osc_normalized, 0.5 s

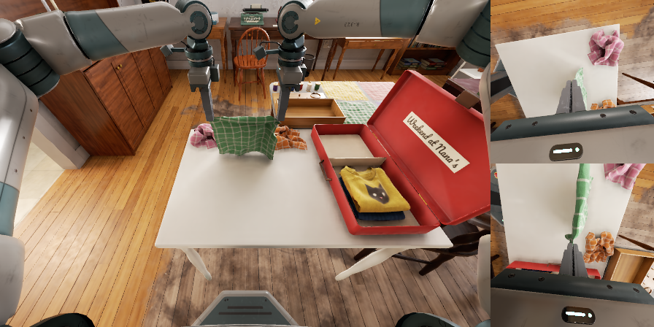R 661 -119 234, 1 0 -100, 100 0 1, 1. L 659 117 235, 1 0 -100, 100 0 1, 2. Base. Head 0 48. Camera 136 0 587, 67 0 -75, 0 -100 0

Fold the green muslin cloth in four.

[-0.361, -0.003, -0.276, 0.000, -0.071, 0.002, 1.00, -0.363, 0.001, -0.272, -0.002, -0.078, -0.002, 0.97, 0.000, 0.000, 0.000, 0.000, 0.000]
